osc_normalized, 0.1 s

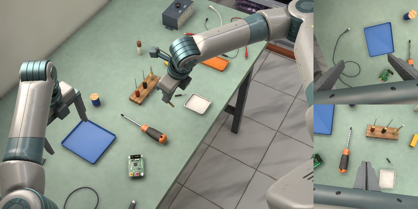R 598 -327 123, 28 0 -96, 3 -100 0, 3. L 734 -18 177, 0 0 -100, 0 -100 0, 128. Camera 133 236 1056, 41 -45 -80, -79 -61 -6

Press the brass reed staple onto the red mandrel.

[0.059, -0.003, 0.034, 0.004, -0.111, 0.001, 0.94, 0.000, 0.000, 0.000, 0.000, 0.000, 0.000, -1.00]
